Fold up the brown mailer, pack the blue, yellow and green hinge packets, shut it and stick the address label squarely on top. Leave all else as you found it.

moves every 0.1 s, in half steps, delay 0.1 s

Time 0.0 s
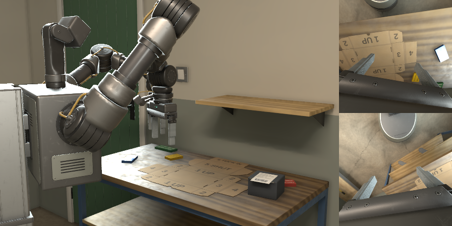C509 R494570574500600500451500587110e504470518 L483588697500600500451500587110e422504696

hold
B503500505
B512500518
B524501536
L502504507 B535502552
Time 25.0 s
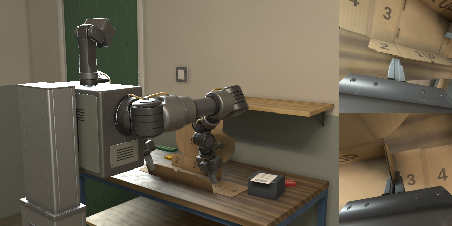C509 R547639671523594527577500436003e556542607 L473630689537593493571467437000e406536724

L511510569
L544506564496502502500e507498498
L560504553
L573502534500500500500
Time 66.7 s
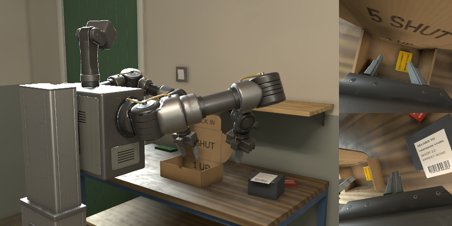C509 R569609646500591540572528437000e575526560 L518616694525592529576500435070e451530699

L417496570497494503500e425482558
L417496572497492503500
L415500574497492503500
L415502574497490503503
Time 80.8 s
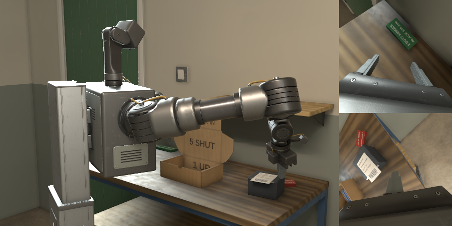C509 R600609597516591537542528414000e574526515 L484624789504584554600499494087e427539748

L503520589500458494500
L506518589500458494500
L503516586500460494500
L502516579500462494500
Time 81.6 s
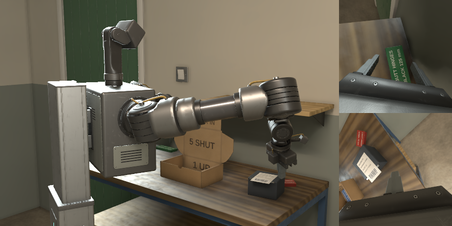C509 R601609598516592537542528414000e574526515 L486632818483585550591493541087e457550743

hold
L497498500
L499502501
L504510507499498501500
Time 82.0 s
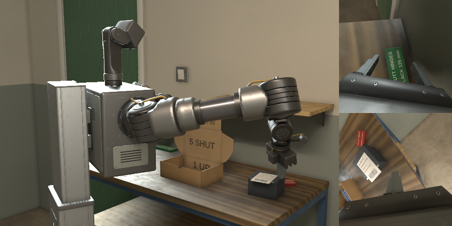C509 R601609597516591537542528414000e574526515 L485632818484585551591493542087e457550743

L509518511499496504500
L510526507
L504526501
L497520500
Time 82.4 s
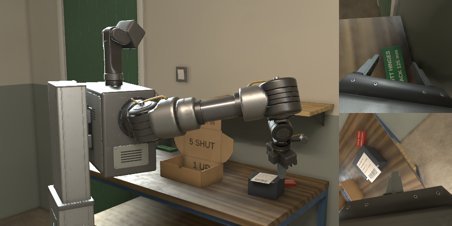C509 R601609597516592537542528414000e574526515 L487636820481585550590495543087e466557739

L497516500
hold
hold
hold
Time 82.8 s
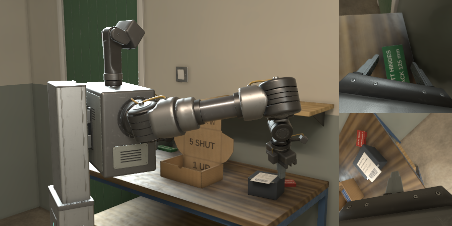C509 R601609598516591537542528414000e574526515 L487639820481585550590495543087e466559738

L500500500500500500460
hold
hold
hold
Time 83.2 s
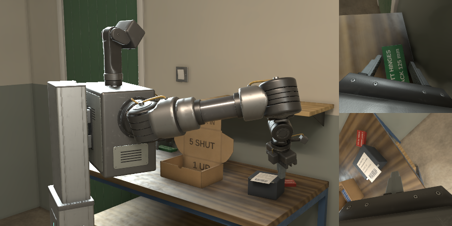C509 R601609597516591537542528414000e574526515 L487638820481585550590495543056e467559738

hold
hold
hold
hold
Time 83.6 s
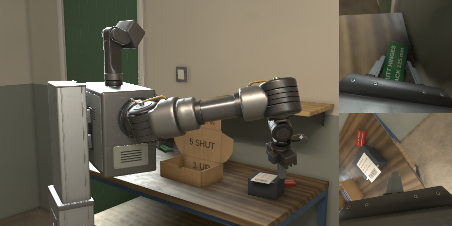C509 R601609597516591537542528414000e574526515 L487638820481585550590495543055e467559738

L493482493
L486464483499502499500
L475454462493508499500
L470458438486516500500
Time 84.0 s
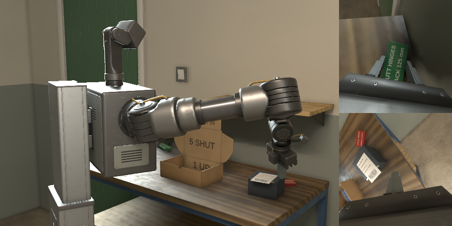C509 R601609598516592537542528414000e574526515 L484633816482586549591496541055e456551743

L469464420480524500500
L469474414477526500500
L471478411477528500500
L474478409477530500500
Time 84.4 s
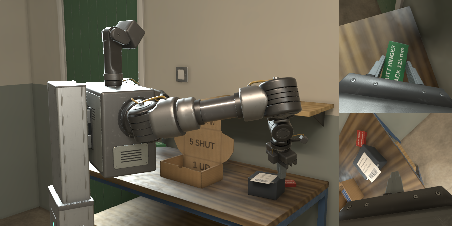C509 R601609598516592537542528414000e574526515 L478628799490592539597500524055e434542748

L477478406477530500500
L480478403479530499500
L483478406480528498500
L485480411480526498500
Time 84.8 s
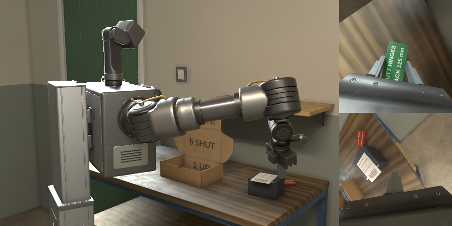C509 R601609598516592537542528414000e574526515 L473623779498596526600501502055e419541748

L490488444487518499500
L497494477
hold
hold
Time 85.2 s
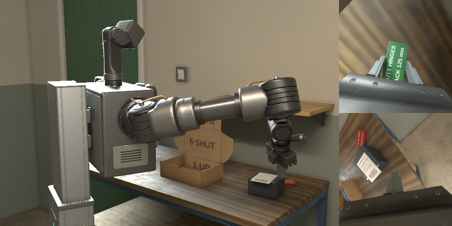C509 R601609598516592537542528414000e574526515 L472622772500598521600501495055e415541747

hold
hold
L500498497
hold
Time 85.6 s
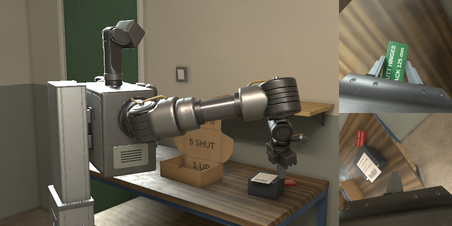C509 R601609598516591537542528414000e574526515 L472622772500598521600501495055e415541747

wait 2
L503496497
L507496498e511488500 B499500502
R499500504 L510498498e513492501 B499500504
R499500510500498500500 L511496500500502500500e513498501 B498500507
